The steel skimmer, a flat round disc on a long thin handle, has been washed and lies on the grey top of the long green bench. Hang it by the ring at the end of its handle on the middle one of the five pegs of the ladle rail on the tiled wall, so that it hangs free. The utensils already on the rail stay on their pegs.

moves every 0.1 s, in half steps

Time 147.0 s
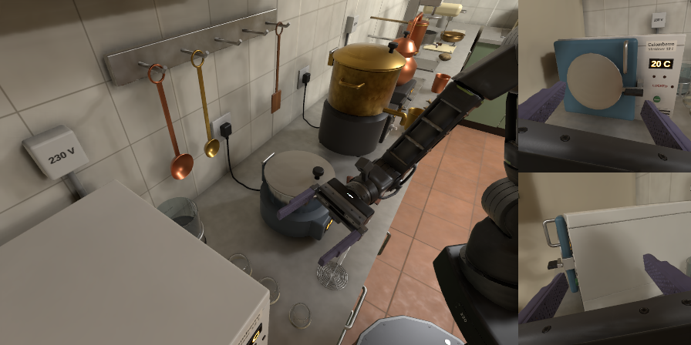C541 R519609324420507440440487579110e620534368 L534610221406507533533527590110e644534209

R503498500500500500460 L503498500
R504500502507500502460
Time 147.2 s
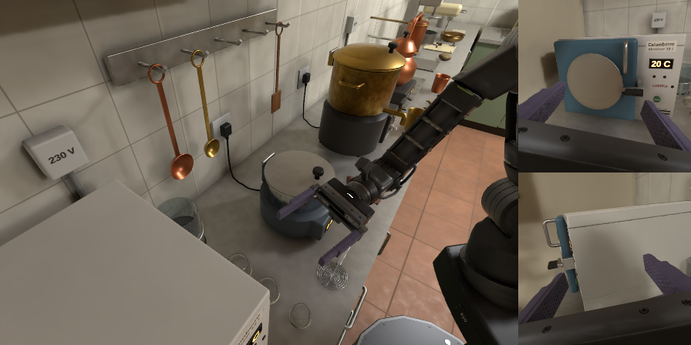C541 R519609324420507441440486579110e621534368 L534609221406507533533527590110e644534209

R507504504517498506460
R515510510535492511500
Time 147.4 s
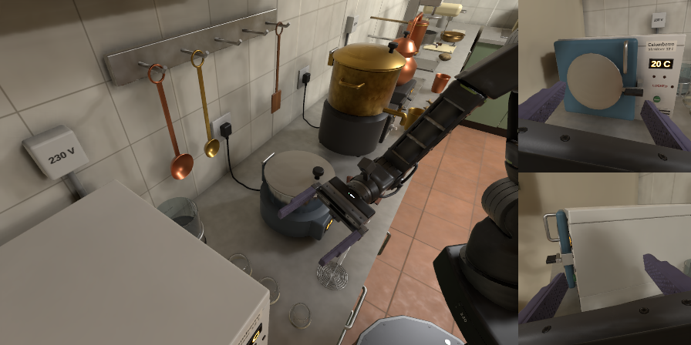C541 R520610324421510440440478576106e622534368 L534609221406507533533527590110e644534209

R525516518555486514500
R539522527572480518460
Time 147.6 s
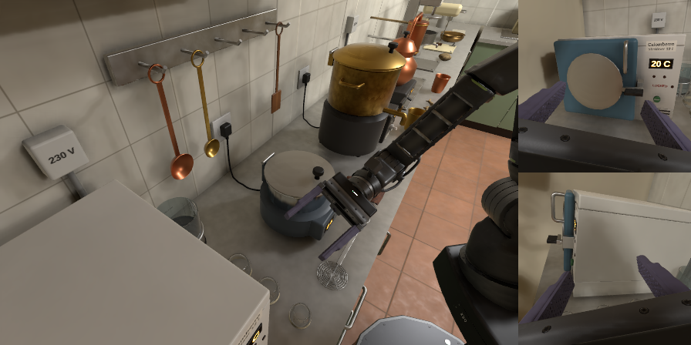C541 R523612326423520439437457565088e626533367 L534609221406507533533527590110e644534209

R551530534583472521460
R564534539586462521460
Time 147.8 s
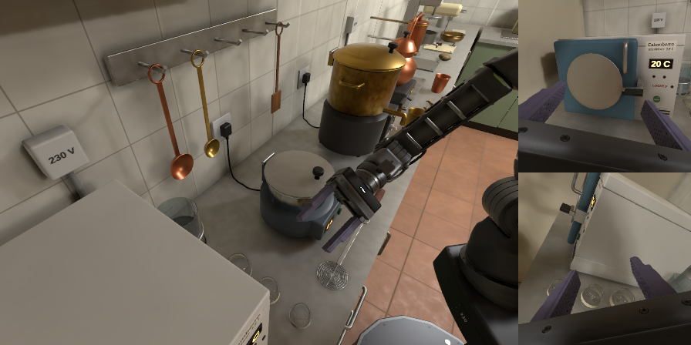C541 R529616330428534439436434539070e634532365 L534609221406507533533527590110e644534209

R574534543583454518468
R581536545579446516500
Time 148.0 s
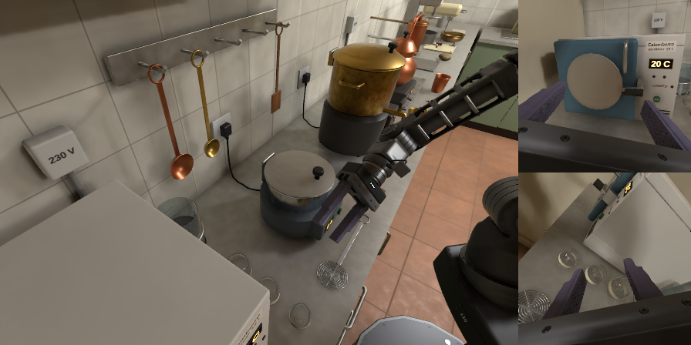C541 R535619334434545439436425514056e641531363 L534609221406507533533527590110e644534209

R586538545576438516500
R593540547572430515500
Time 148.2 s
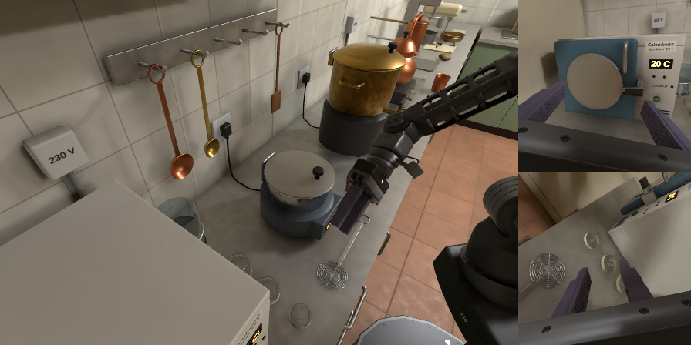C541 R547624340447562441445423468042e646530360 L534609221406507533533527590110e644534209

R595540548569424515500
R591542546563420515500
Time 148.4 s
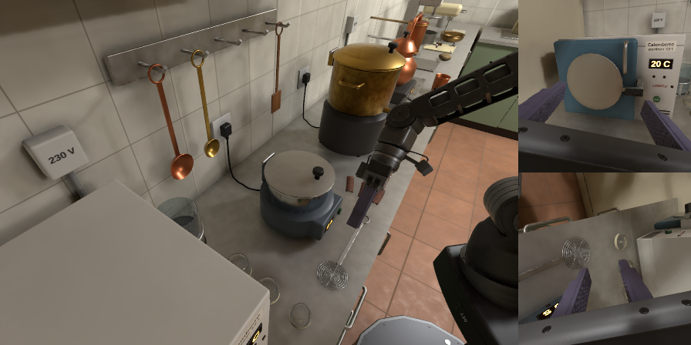C541 R557628346460573445464432436042e649530358 L534609221406507533533527590110e644534209

R588544546562416513500
R578550547559412510500e503498489 L500500500
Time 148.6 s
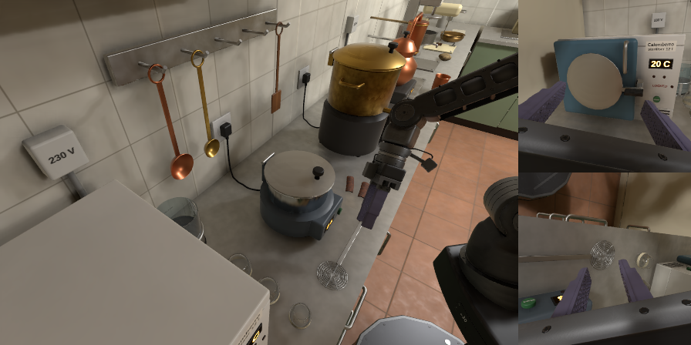C541 R566633351472584453491449414042e651531357 L534609221406507533533527590110e644534209

R568554546558412509500e495498494
R551560545555412506500e484498504
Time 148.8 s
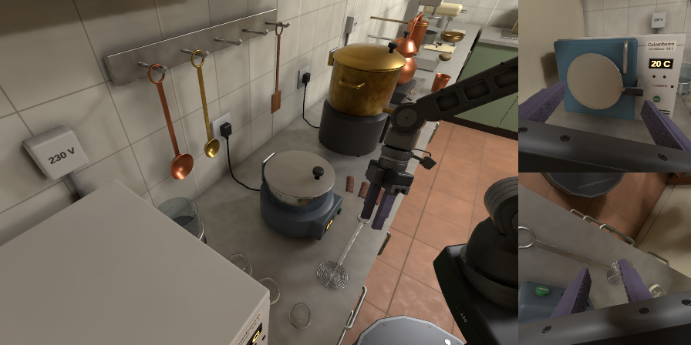C541 R573639356483592464523469408042e651530356 L534609221406507533533527590110e644534209

R535564546554410502500
R520564544550418497500
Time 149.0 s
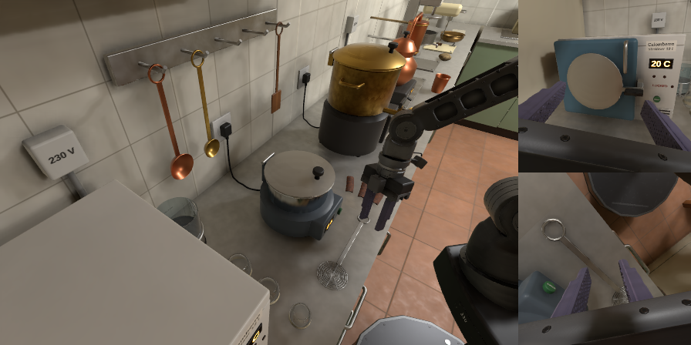C541 R576647361492597479552486416042e648530357 L534610221406507533533527590110e644534209

R506560538544428494500
R498548527533446494500
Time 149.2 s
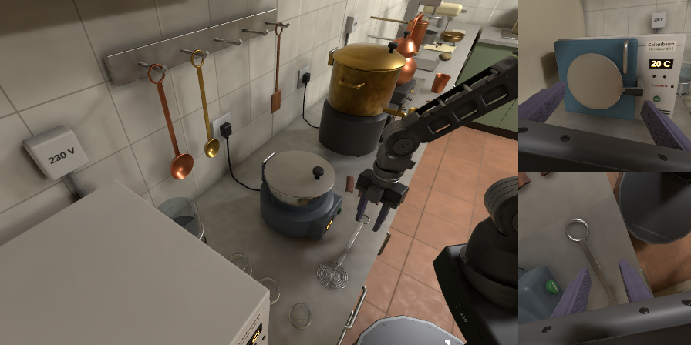C541 R576653365498600493572496430042e642530360 L534610221406507533533527590110e644534209

R495534515520466495500
R498518507511482497500
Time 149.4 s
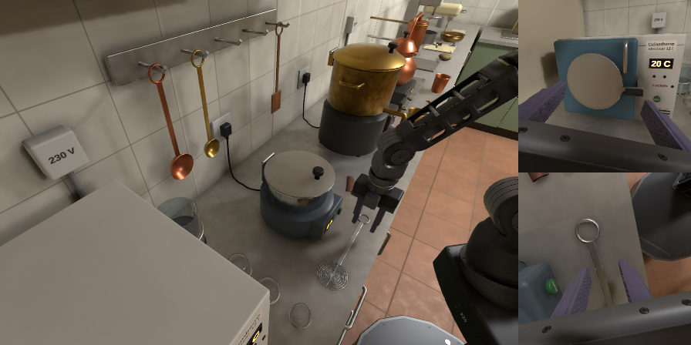C541 R575656367500600498578499437042e637530361 L534610221406507533533527590110e644534209

R500506503
hold
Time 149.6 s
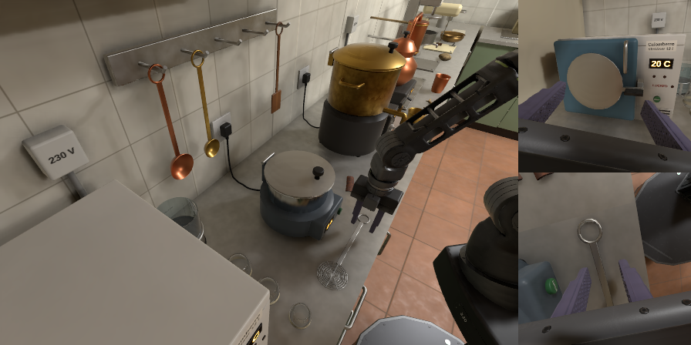C541 R575656367500600500580500439042e636530362 L534610221406507533533527590110e644534209

R503500500500500500500
R503500500500500500486
R500504500
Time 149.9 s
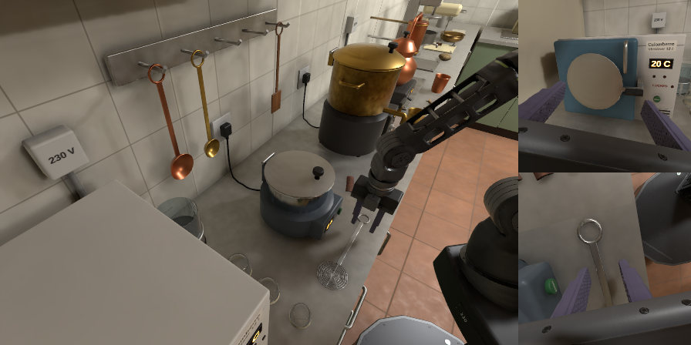C541 R575657367500600500580500440042e636530362 L534610221406507533533527590110e644534209

R496510501500498500500
R494520503
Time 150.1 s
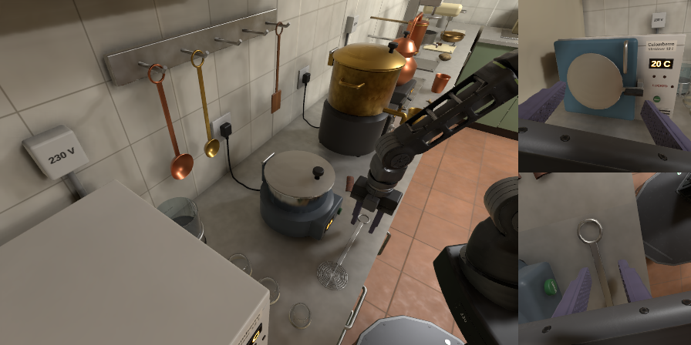C541 R575658367500600500580500440036e635531362 L534610221406507533533527590110e644534209

R493530504500496500500
R493532504
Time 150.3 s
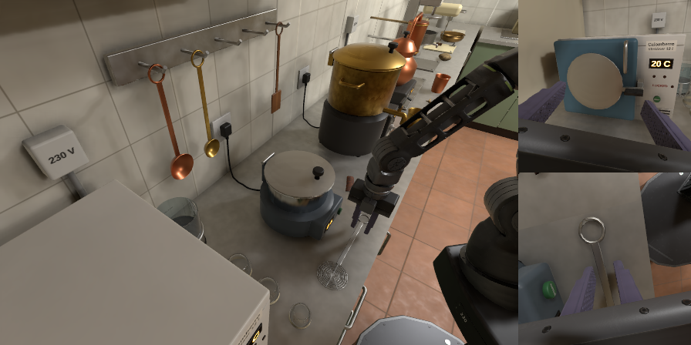C541 R574661368500600500581500441028e631531364 L534610221406507533533527590110e644534209

R496528501
R499520501
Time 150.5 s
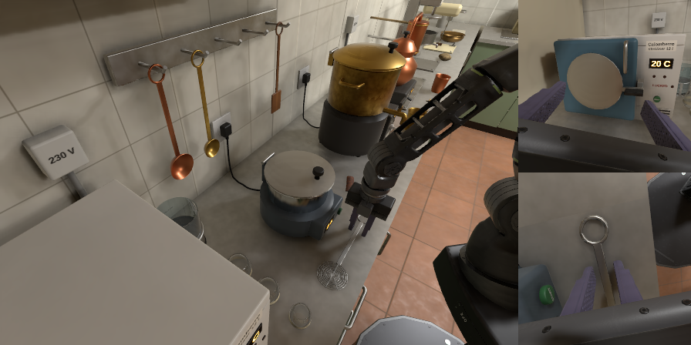C541 R573664368500600500581500441028e628532366 L534610221406507533533527590110e644534209

R500512500
R500510500500498500472
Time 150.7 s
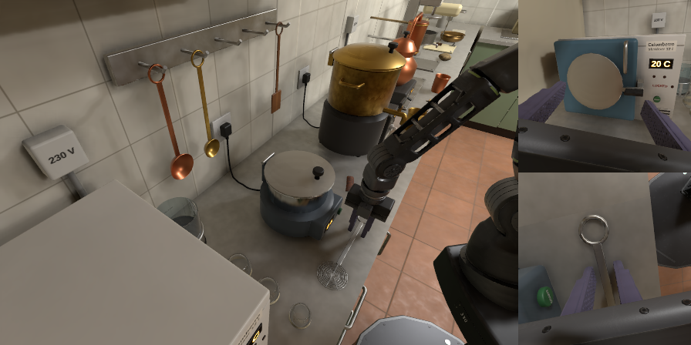C541 R573665368500600500581500441028e627532366 L534609221406507533533527590110e644534209

hold
R503510500500500500500
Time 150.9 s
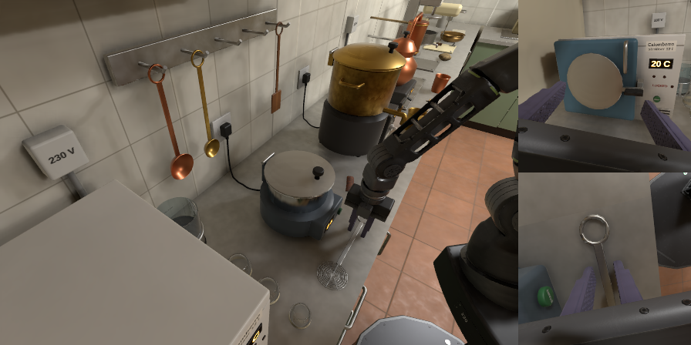C541 R573665368500600500581500442027e627532366 L534610221406507533533527590110e644534209

R503510500
hold
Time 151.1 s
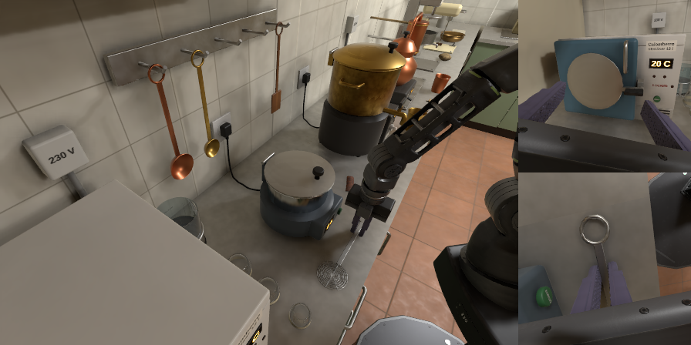C541 R573665368500600500581500442012e627532366 L534610221406507533533527590110e644534209

hold
R499506501
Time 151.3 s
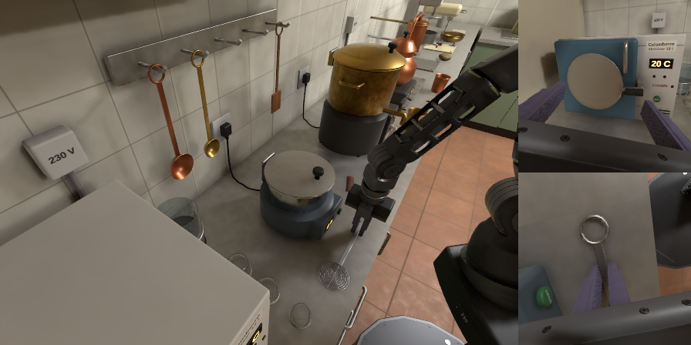C541 R573665368500600500581500442011e627532366 L534610221406507533533527590110e644534209

R499494501
R500474500
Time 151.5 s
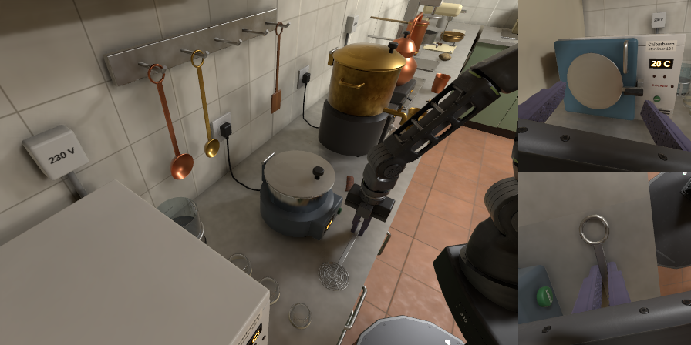C541 R573665368500600500581500442011e628532366 L534610221406507533533527590110e644534209

R501448499
R503434500
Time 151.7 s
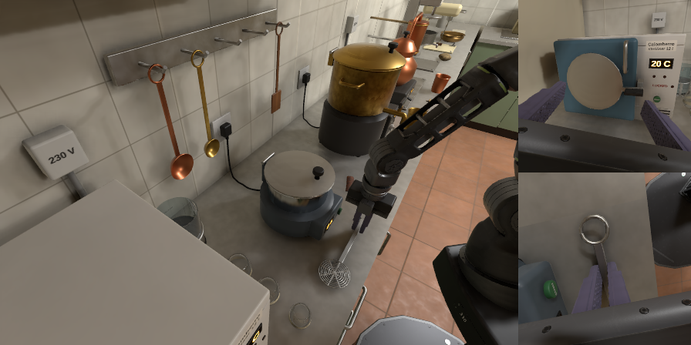C541 R573659368500600500581500442011e632531364 L534610221406507533533527590110e644534209

R500442500
R500460500
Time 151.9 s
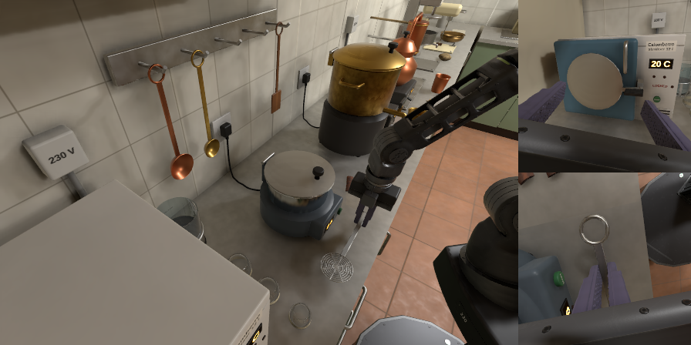C541 R573653368500600500581500442011e637530361 L534609221406507533533527590110e644534209

R500482500
R500494500
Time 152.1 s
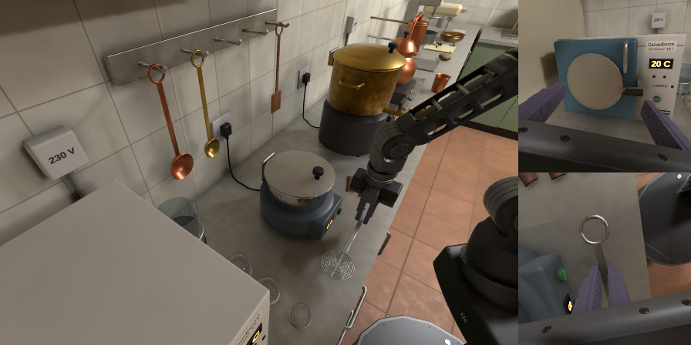C541 R573650368500600500581500442011e639530361 L534609221406507533533527590110e644534209

hold
hold
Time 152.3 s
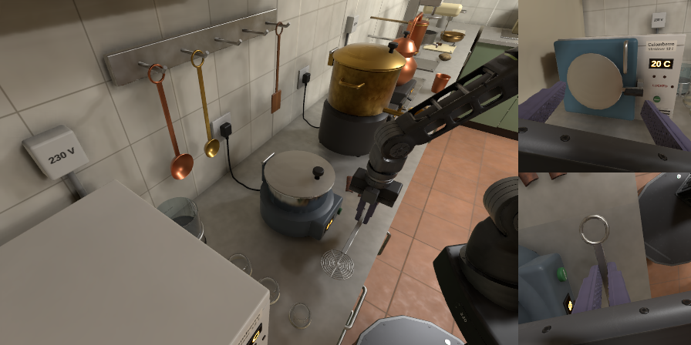C541 R573650368500600500581500442011e639530361 L534610221406507533533527590110e644534209

R499488501504496502500
R497472503508492503500
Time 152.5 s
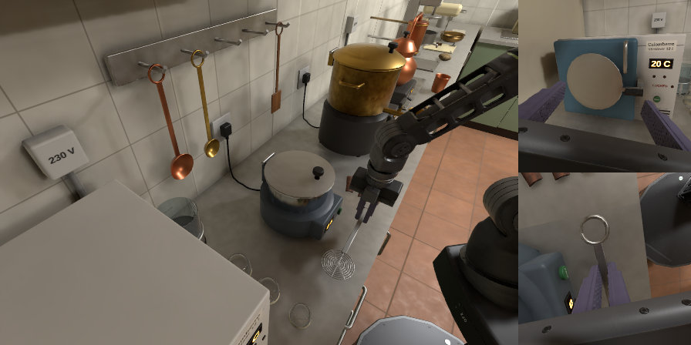C541 R573649368500600502582501443011e640530360 L534610221406507533533527590110e644534209

R491450503515486505500
R484428504522480506500
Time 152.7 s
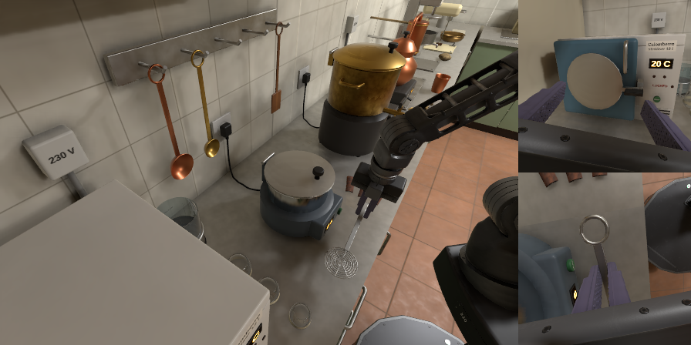C541 R571642368497600510586507449011e643530359 L534610221406507533533527590110e644534209

R477410508528474509500
R471400511532472511500e547502472
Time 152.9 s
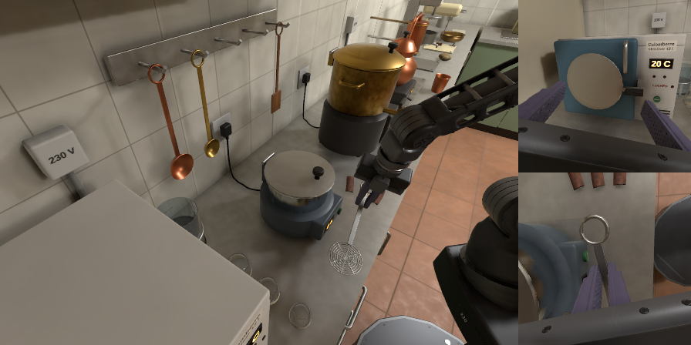C541 R568632369492598521590516460011e649530356 L534610221406507533533527590110e644534209

R466394510535470511500
R461394512538470511500
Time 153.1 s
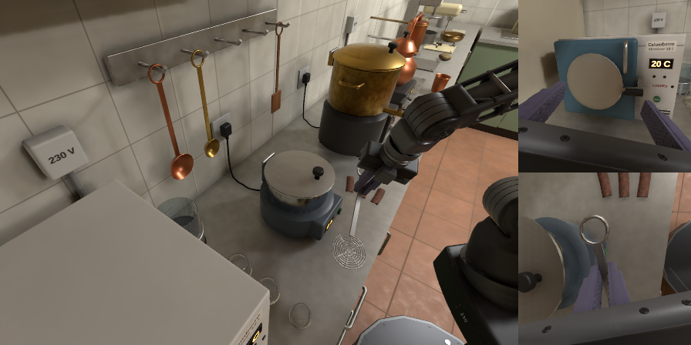C541 R564620371485593533593524473011e654530353 L534610221406507533533527590110e644534209

R457394516538472511500
R451396518538472511500
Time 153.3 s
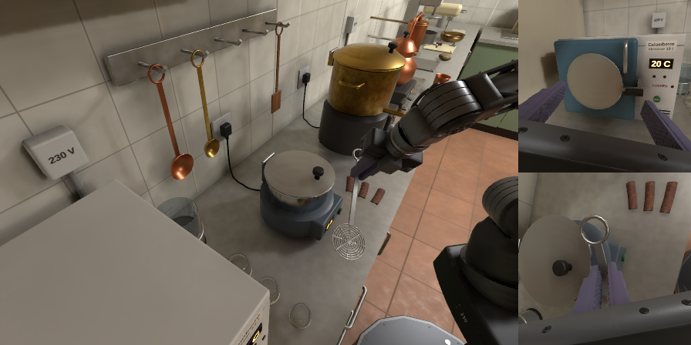C541 R559608372478587544594531487011e656531352 L534610221406507533533527590110e644534209

R447400520539472512500
R446402521539472512500
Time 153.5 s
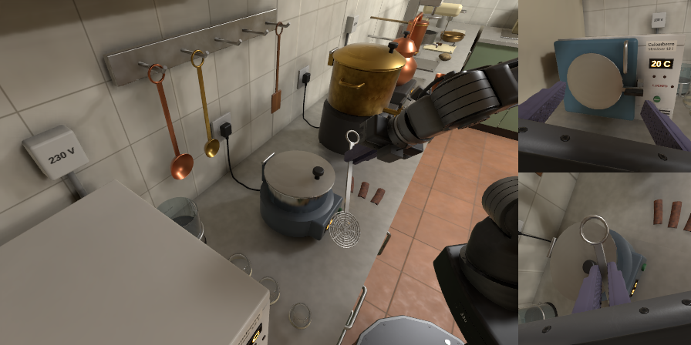C541 R553597375469578554593535503011e657531352 L534610221406507533533527590110e644534209

R443406524539472512500
R440410529541474511500
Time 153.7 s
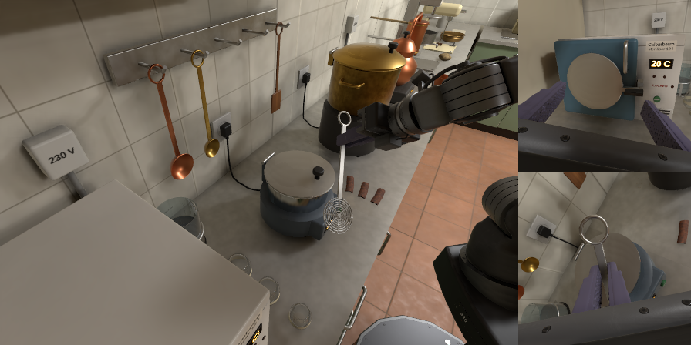C541 R547587377460568561591538518011e657531351 L534610221406507533533527590110e644534209

R435414534541476511500
R433420533544474511500e488496490
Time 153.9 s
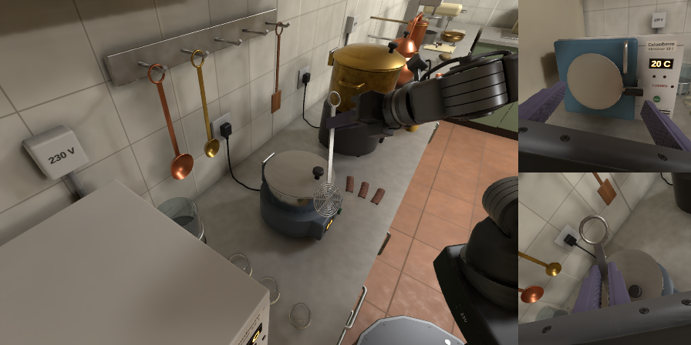C541 R539578381452556567587537532011e655530351 L534610221406507533533527590110e644534209

R431428538544474511500
R431434543544476508500
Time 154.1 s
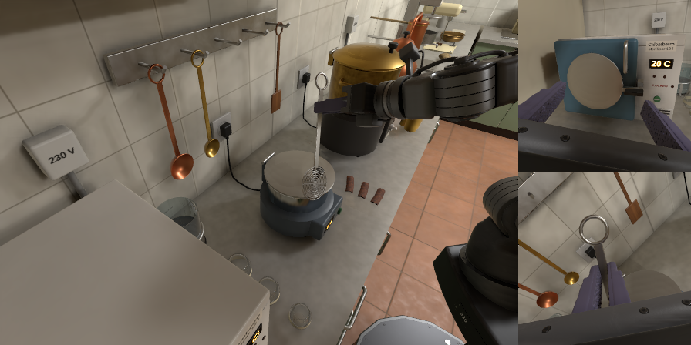C541 R531570386444543571583533546011e653530350 L534610221406507533533527590110e644534209

R426444550544476508500
R424454553544476508500
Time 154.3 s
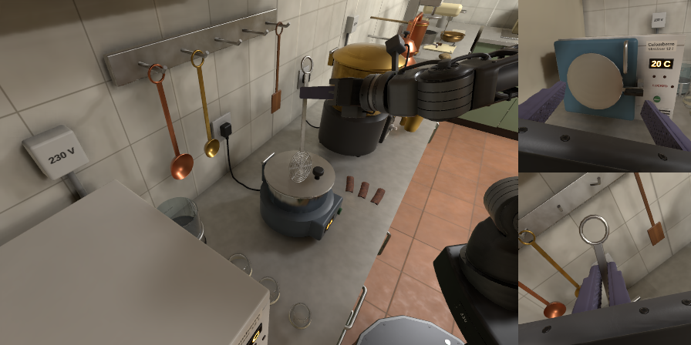C541 R523564391437529572577526558011e650529351 L534610221406507533533527590110e644534209

R423464559544478505500
R426472562542478504500
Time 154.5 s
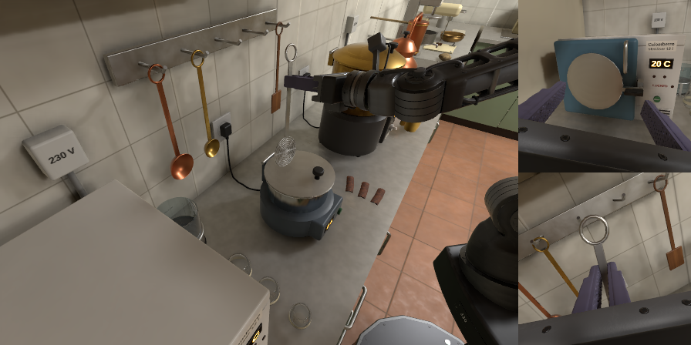C541 R514560398431516570572516567011e645529352 L534610221406507533533527590110e644534209

R433484558538480502500
R446494551532484502500
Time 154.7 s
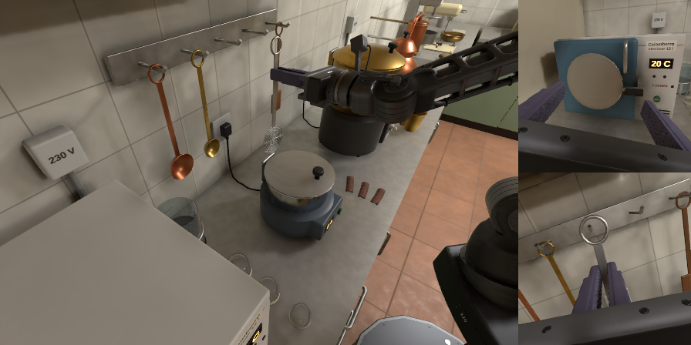C541 R507558404426506567567507574011e640529355 L534610221406507533533527590110e644534209

R464498537523488503500
R480502522514492500500
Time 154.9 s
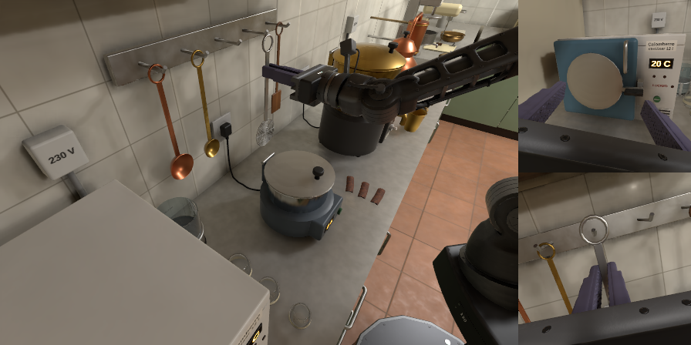C541 R503558407423501564564502577011e636529358 L534610221406507533533527590110e644534209

R494502511
R500500506
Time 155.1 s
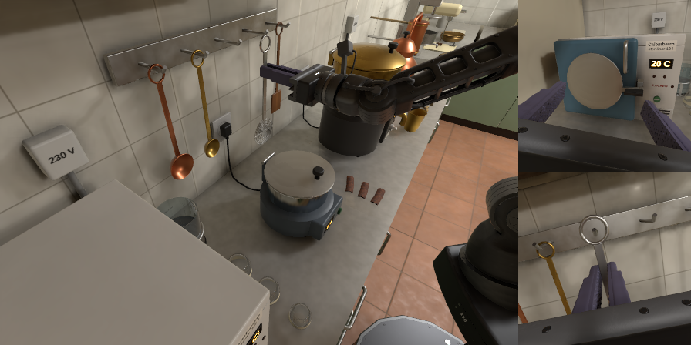C541 R503559408423500563563500577011e635529359 L534610221406507533533527590110e644534209

hold
hold
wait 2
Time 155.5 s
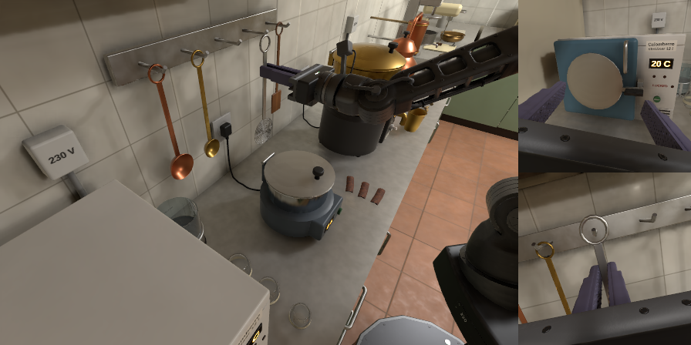C541 R502559408423500563563500577011e635530359 L534610221406507533533527590110e644534209

R506498500
hold
